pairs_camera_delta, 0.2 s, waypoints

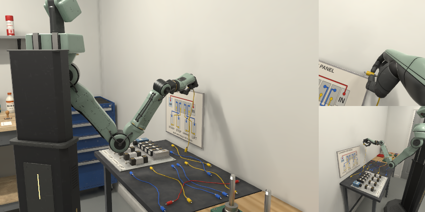R 181 -96 1717, 47 45 76, 59 -80 10, 1, tips 23 41 128, 24 68 131, 8 54 76, -13 52 67. Base. Camera 651, 0 -98 -19

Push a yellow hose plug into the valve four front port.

position x=+0 y=+0 z=+0 rotation rx=-0.2 ry=+0.0 rz=+0.1 grip=-1 thumb thumb_x=+0 thumb_y=+5 thumb_z=-2 index index_x=+1 index_y=-6 index_z=-3 middle middle_x=+0 middle_y=+0 middle_z=+0 ring ring_x=+0 ring_y=-1 ring_z=+0 | base forward=+0 left=+0 turn_left=+0.0
